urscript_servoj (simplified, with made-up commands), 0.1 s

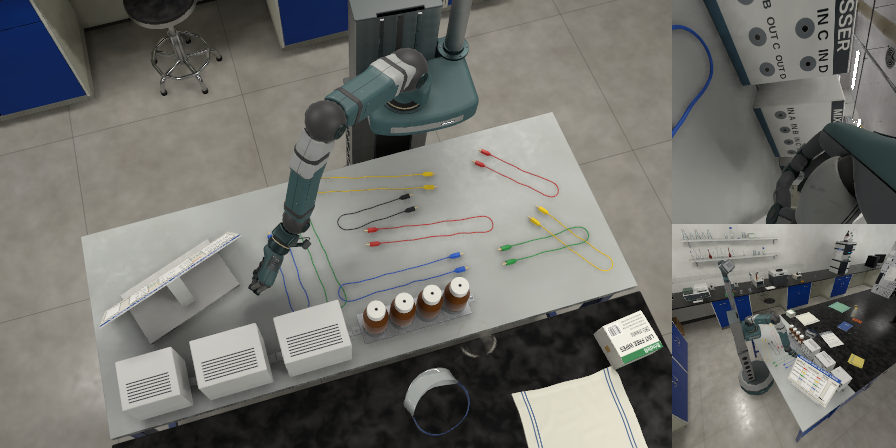R joints 52 61 101 -44 -46, 444 -520 65, -3 -67 -75, 94 -28 20, 0, tips 17 39 106, 20 51 108, 6 44 68. Torso joints 722. Base. Camera 1148 -359 1943, -41 5 -91, 19 98 -3
servoj([0.9131, 1.0728, 1.7675, -0.7764, -0.8049])
rq_move(255)
set_thumb([0.017, 0.039, 0.106])
set_index([0.020, 0.051, 0.108])
set_middle([0.006, 0.044, 0.068])
set_torso([0.722])
set_base([0.000, 0.000, 0.0000])

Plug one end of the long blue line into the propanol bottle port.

servoj([0.9100, 1.0948, 1.6954, -0.7256, -0.8036])
set_thumb([0.018, 0.041, 0.106])
set_index([0.020, 0.049, 0.107])
set_middle([0.006, 0.044, 0.069])
